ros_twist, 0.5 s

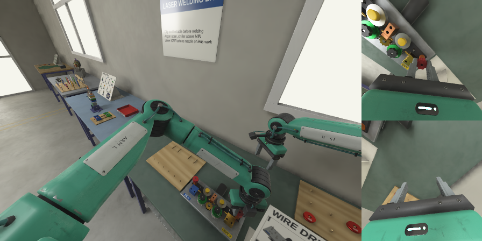R 647 -248 191, 0 0 -100, 93 37 0, 78. L 424 -141 103, -1 1 -100, 16 -99 -1, 25. Base. Camera 143 21 688, 81 22 -55, 26 -96 0

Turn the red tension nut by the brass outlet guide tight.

right_twist: {linear: {x: 0.000, y: 0.000, z: 0.000}, angular: {x: 0.00, y: 0.00, z: 0.00}}
right_gripper: {position: 0.078}
left_twist: {linear: {x: 0.000, y: 0.000, z: 0.000}, angular: {x: 0.00, y: 0.01, z: -0.42}}
left_gripper: {position: 0.040}
cmd_vel: {linear: {x: 0.000, y: 0.000}, angular: {z: 0.000}}
